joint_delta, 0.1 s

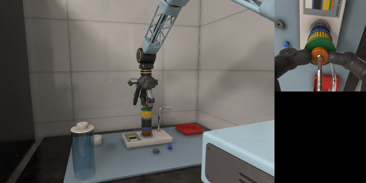R joints -3 48 -1 81 1 51 5, 844 28 197, 0 0 -100, 100 -6 0, 25, tips 0 -26 157, 30 115 165, 0 22 159, -30 113 167. Torso joints 605. Camera -33 414 415, 93 -35 -13, -36 -93 -1

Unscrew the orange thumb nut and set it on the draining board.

R510500515499486501449485t500519491i500492505m500469482r500495503
